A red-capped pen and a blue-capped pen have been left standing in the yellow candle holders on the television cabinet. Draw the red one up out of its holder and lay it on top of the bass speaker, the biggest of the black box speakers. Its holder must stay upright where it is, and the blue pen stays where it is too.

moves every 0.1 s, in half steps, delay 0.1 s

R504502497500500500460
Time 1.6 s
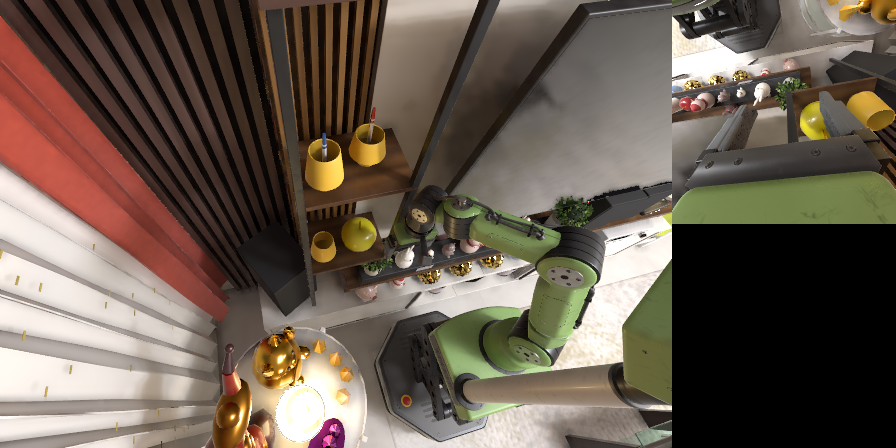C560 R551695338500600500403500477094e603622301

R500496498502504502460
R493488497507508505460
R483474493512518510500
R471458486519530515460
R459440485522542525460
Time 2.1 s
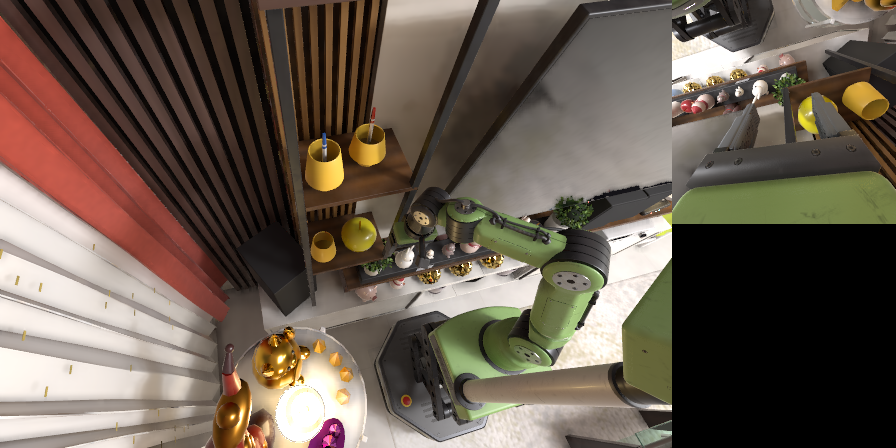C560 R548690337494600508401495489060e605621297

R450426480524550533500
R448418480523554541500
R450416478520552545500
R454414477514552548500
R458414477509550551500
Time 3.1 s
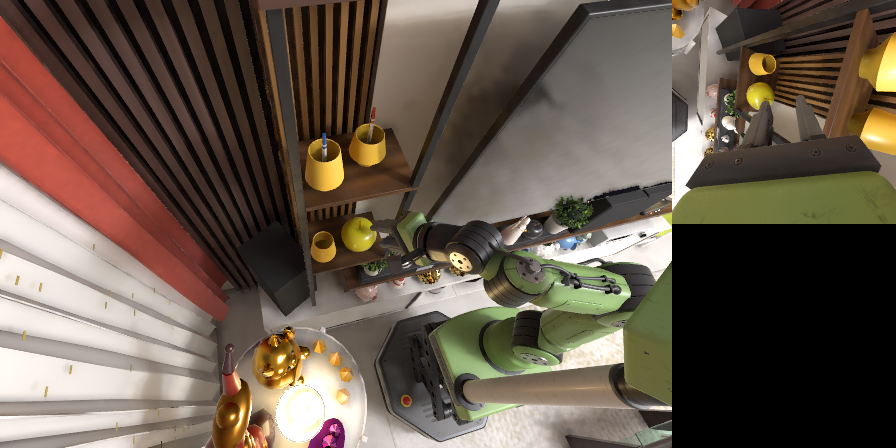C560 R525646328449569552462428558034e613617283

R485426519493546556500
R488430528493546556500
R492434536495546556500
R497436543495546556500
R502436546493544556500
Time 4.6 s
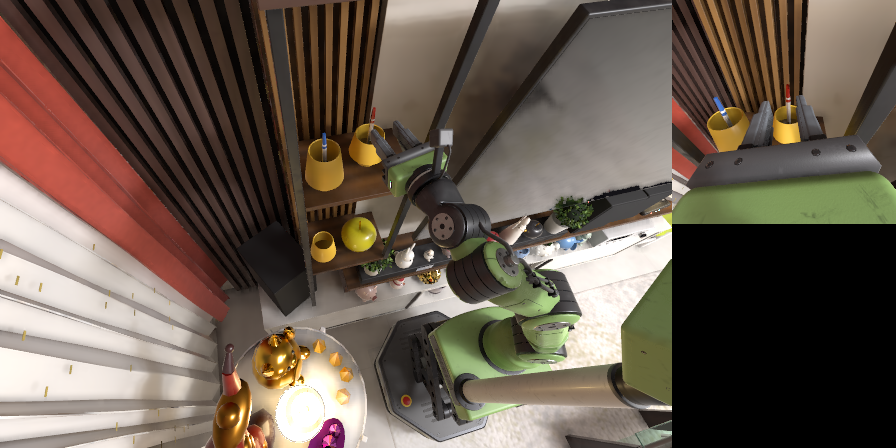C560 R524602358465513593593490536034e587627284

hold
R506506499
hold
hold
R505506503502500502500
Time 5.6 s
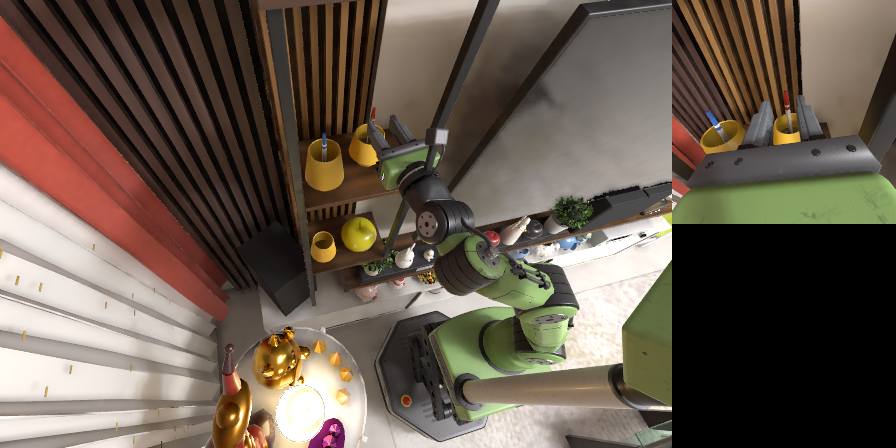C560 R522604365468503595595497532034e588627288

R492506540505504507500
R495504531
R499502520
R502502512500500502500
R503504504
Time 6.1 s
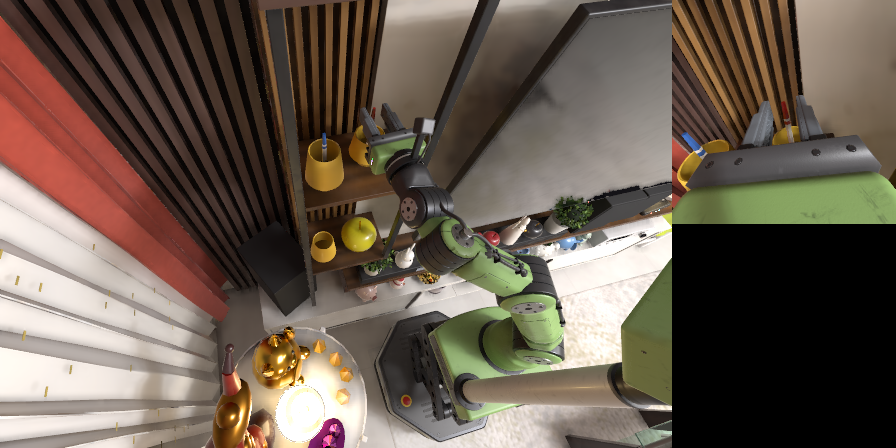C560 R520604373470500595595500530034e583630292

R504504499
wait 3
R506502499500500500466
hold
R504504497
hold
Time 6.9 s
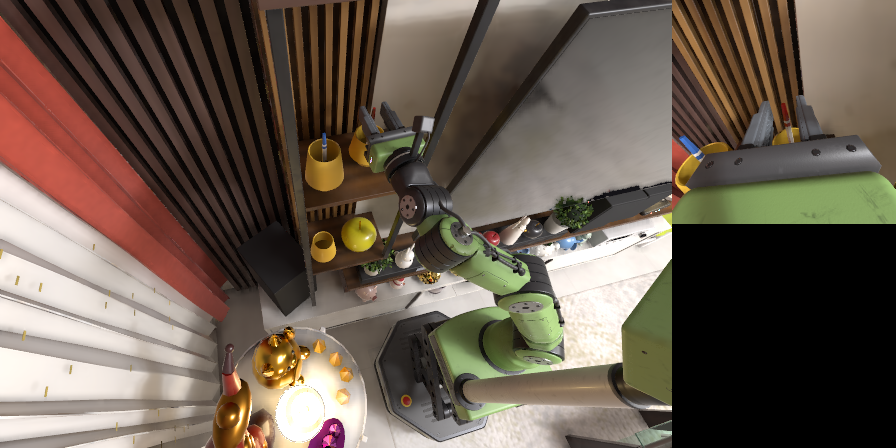C560 R519604373470500595595500530030e583630292

R506504497
hold
hold
R506500497
R506494497
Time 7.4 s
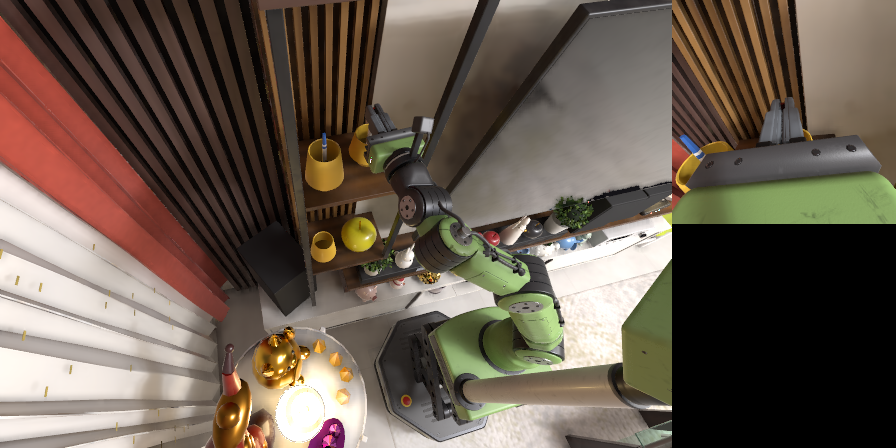C560 R519605373470500595595500530006e583630292

R507482495504500501500
R509468490509500503500
R512454484513500504500
R511442478517500505500
R514438473521500507500
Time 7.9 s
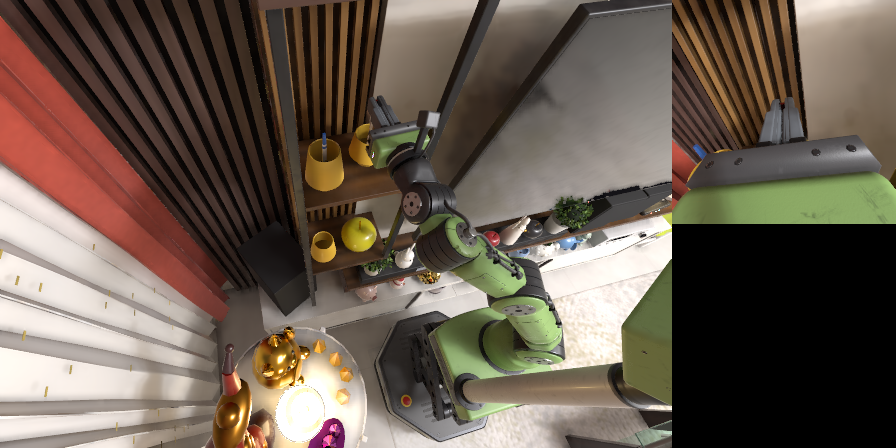C560 R520596371470494595595500530006e579632291

R513440469524500508500
R516452473521500507500
R511468480515500504500
R508484488509498503500
hold
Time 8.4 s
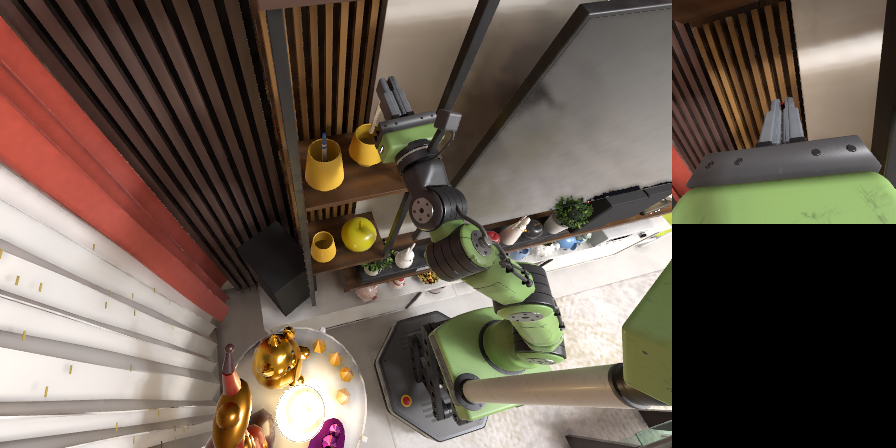C560 R522583365471477593595500530006e582630288

hold
hold
hold
hold
R502500488500496500500
R495498470500490498500
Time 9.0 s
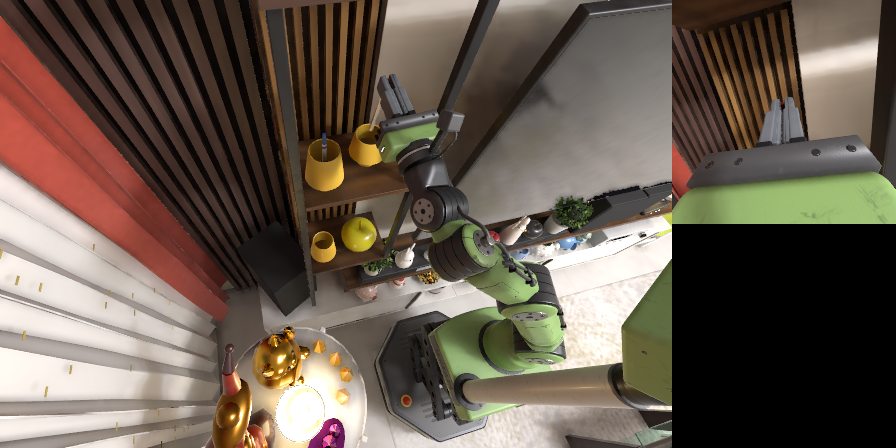C560 R521582364469476592595500531006e583629288

R486496441499480492500
R476500417498470486500
R465518398497460480500
R455542390498454474500
R448566395499456470500
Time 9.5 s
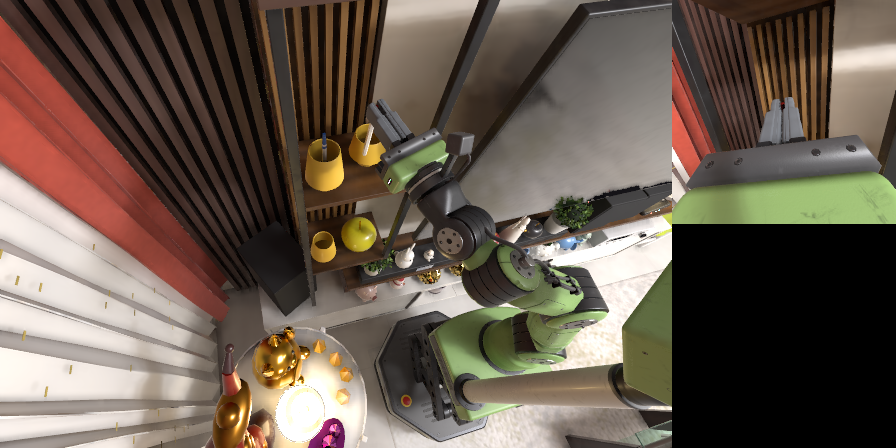C560 R513585343442484580582488556006e599621283

R442586404499458470500
R436600421501462471500
R439608435502464475500
R439614451502468477500
R439618463503472479500
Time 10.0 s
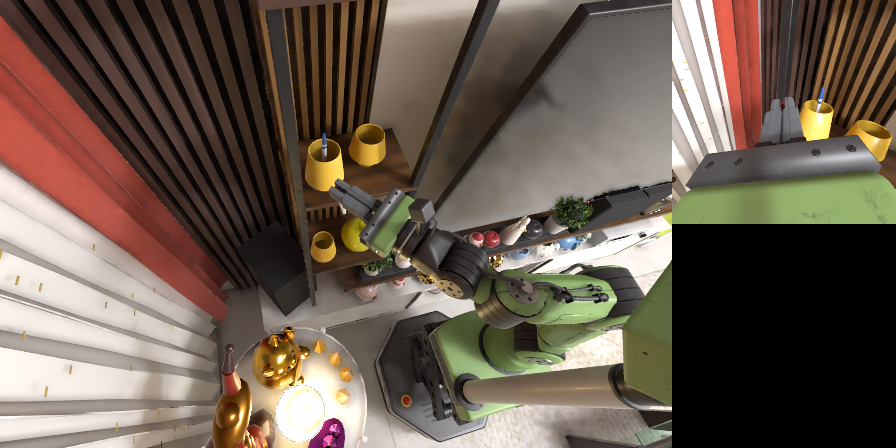C560 R497610324418499557554470579006e607618283

R437622476501476484500
R438620482500478488500
R439620488496482488500
R440620490494482491500e442522520
R440620496492486491500
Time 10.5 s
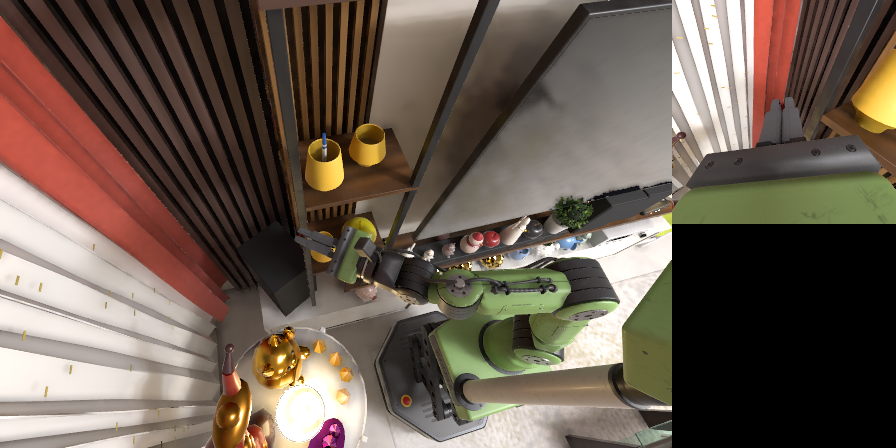C560 R480641319409510540535466587006e596622288

R441618498491488493500
R441620502493490493500
R441618502495492493500
R444618503500494490500
R446620503506496487500
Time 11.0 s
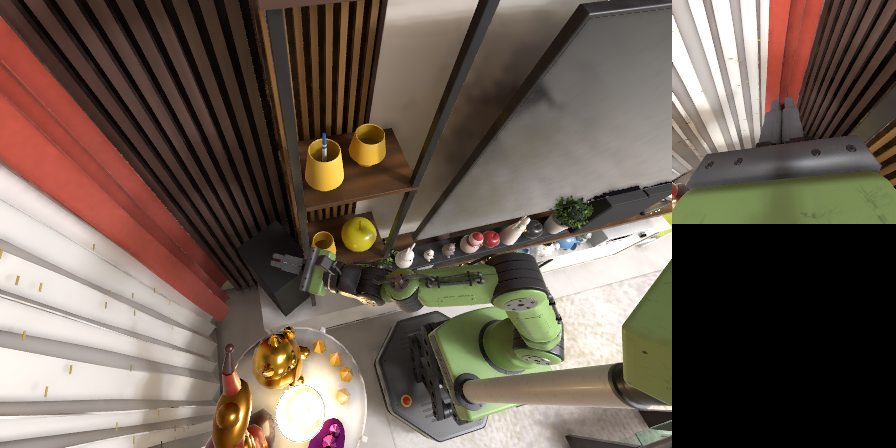C560 R464672319407519532525468592006e577635295

R446622507513498484500
R449622509521498478500
R455622509528496471500e435578488
R463618510535494466500e442578479
R472610513538492463500
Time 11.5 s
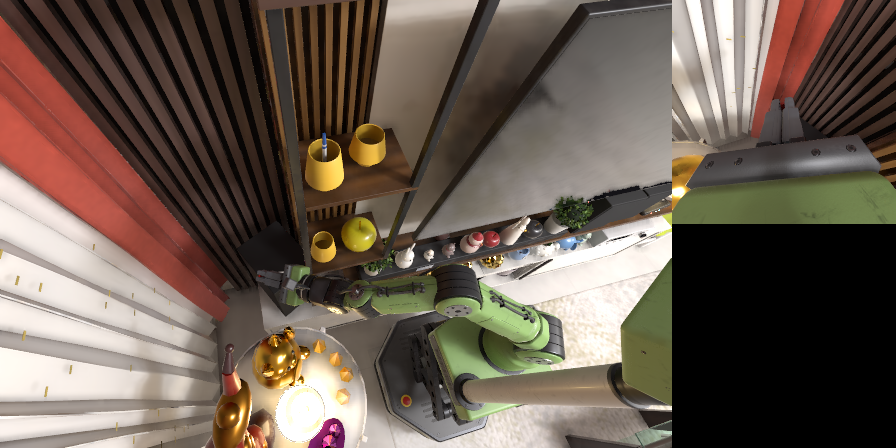C560 R451704322412533534513447584006e559655294

R480602515538490461500
R491594518536488458500
R499590518531486456500
R505588519527484455500
R512588524521482454500
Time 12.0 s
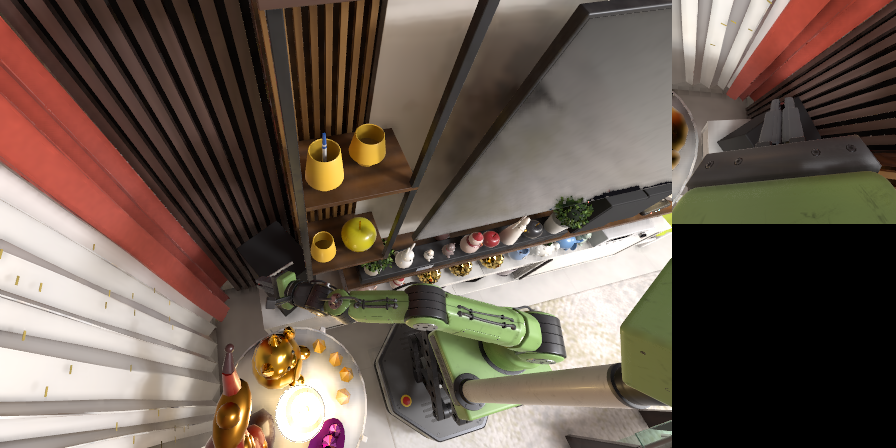C560 R447729327424553537479425563006e551673292

R521584527515482457500
R527578530508484462500
R529566528505488469500
R526552522504492475500
R519542517505496483500
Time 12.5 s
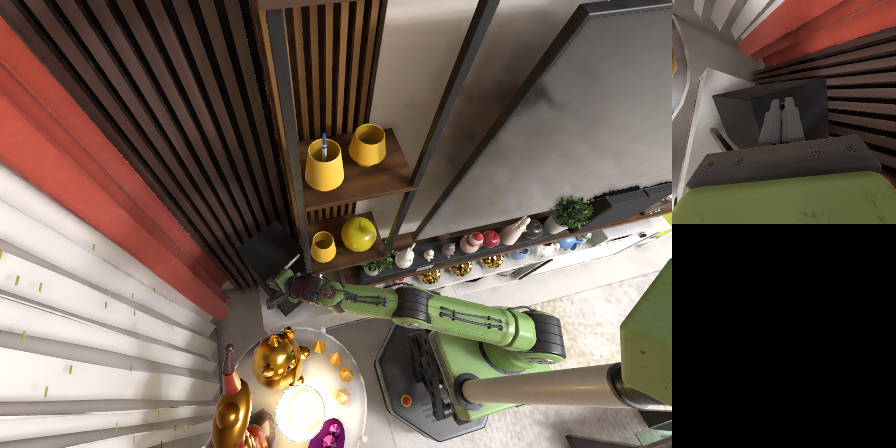C560 R453747334440572534448432552006e548687297

R510534511503500491500
R503526506502500498500
R500518502
R502512498
R502508498
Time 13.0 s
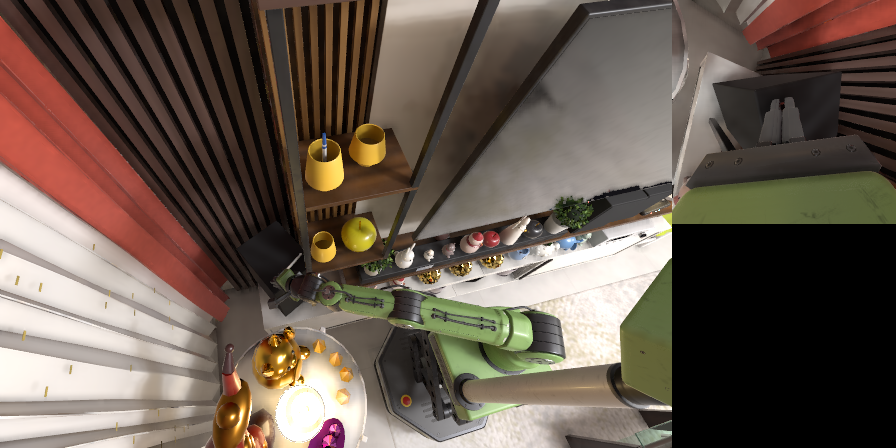C560 R453754336443574535445434551006e548695297

hold
R502502498
hold
hold
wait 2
R506500497498500500500
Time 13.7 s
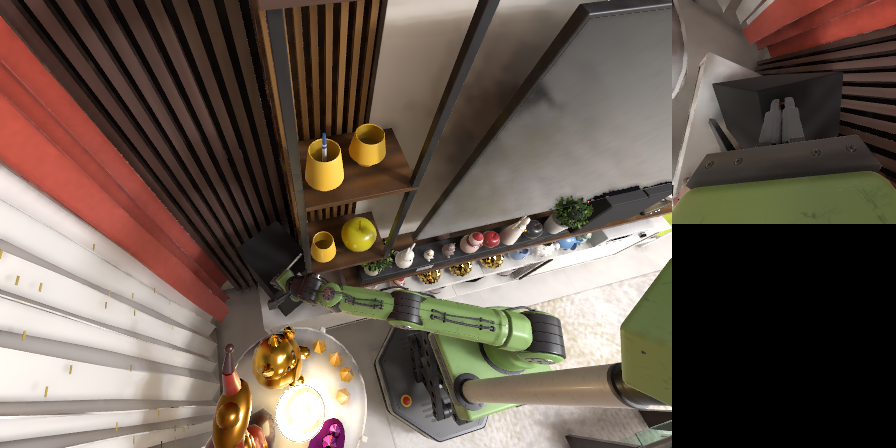C560 R453754336443574535445434551006e548696297

hold
R506500497
R506502497
hold
hold
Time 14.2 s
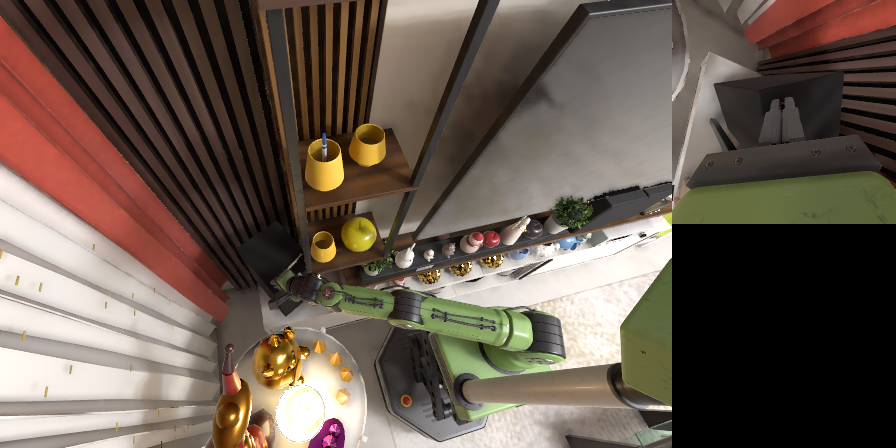C560 R454754335443574535445434551006e548695297

R504500499500500500510
R504500499500500500507
hold
hold
R504504497
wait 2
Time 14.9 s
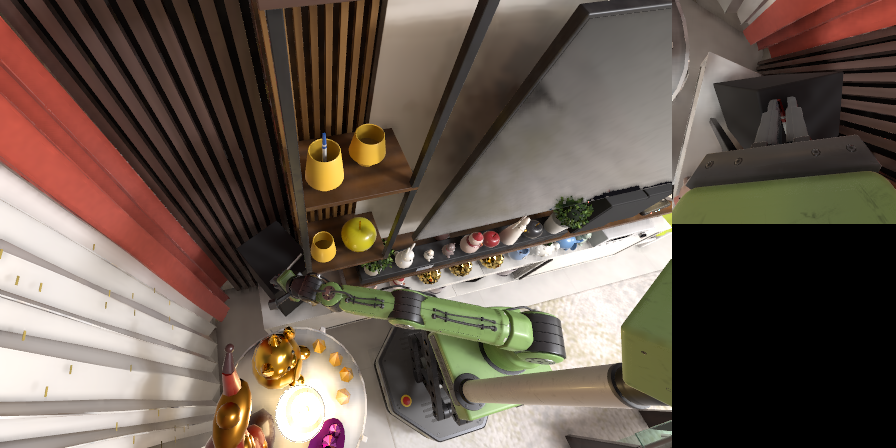C560 R454754335443574535445434551012e548695297

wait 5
R505496495500500500540
R511488492500500500540
R520470489500500502540
R530454485500500500538
R533440480
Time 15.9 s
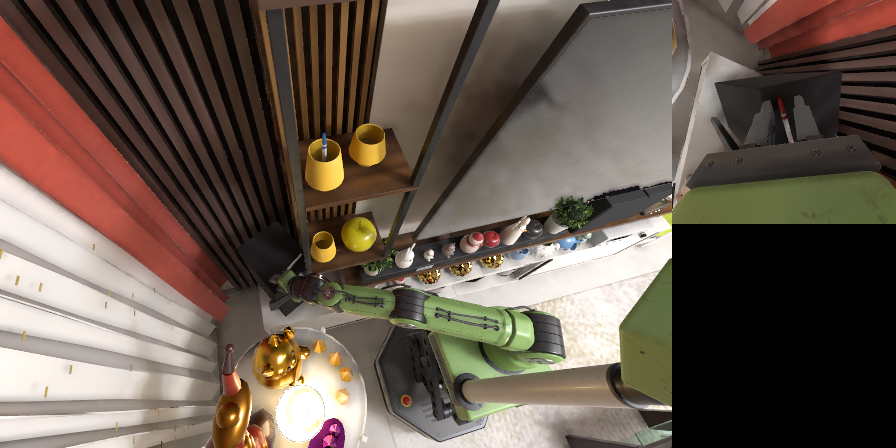C560 R456750334442574535445433551044e549682296

R535434478e519410479
R535428476
R537424476500502500500
R535426476
R531432479
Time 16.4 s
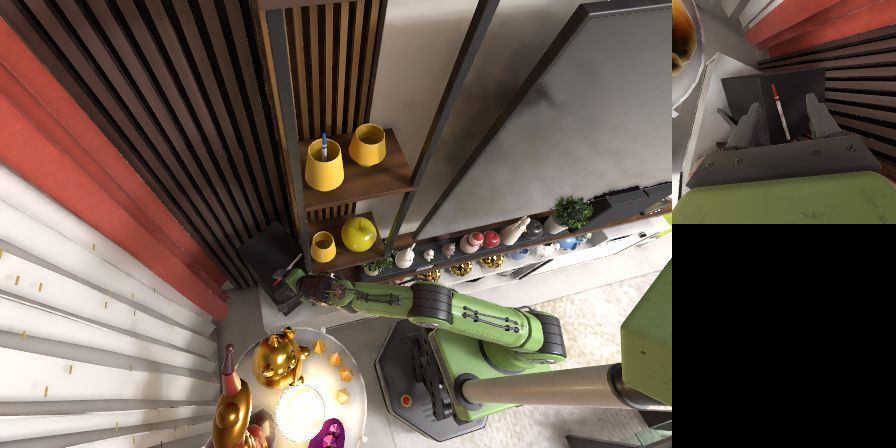C560 R465732328442574535446433551060e556660291

R522450484
R514470489
R507488495
hold
hold
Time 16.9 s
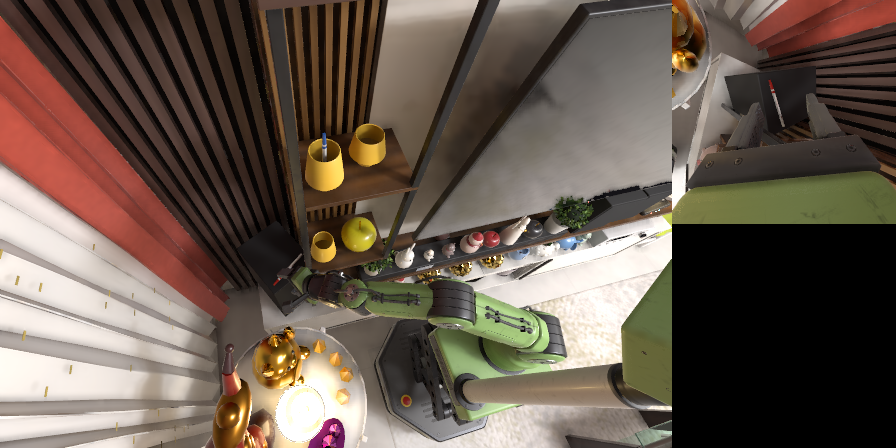C560 R468722325443574535445434551060e559653290

hold
hold
R504500499
hold
hold
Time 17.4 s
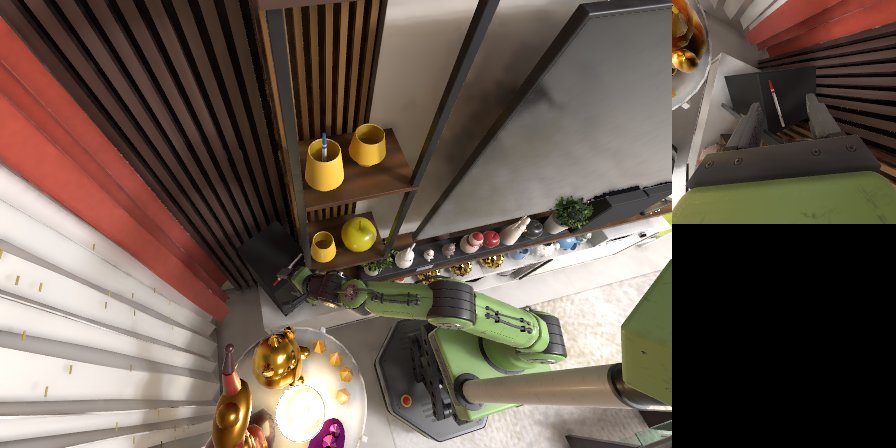C560 R468722325443574535445434551060e559653290

hold
hold
hold
hold
hold
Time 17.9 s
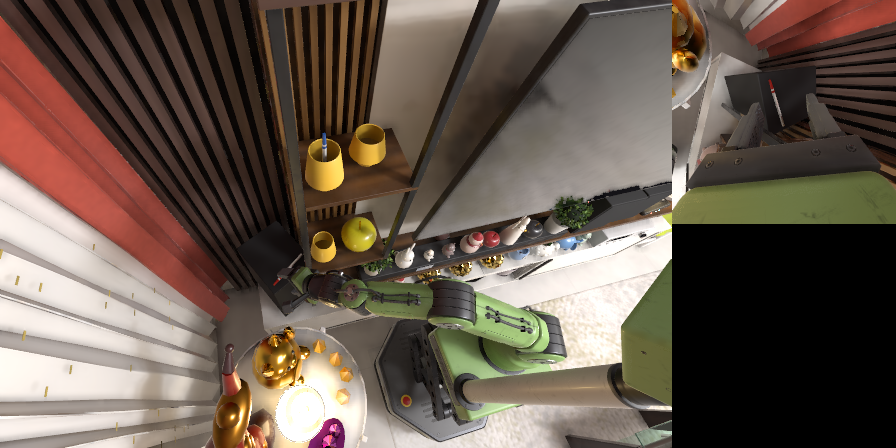C560 R468722325443574535445434551060e559653290

done
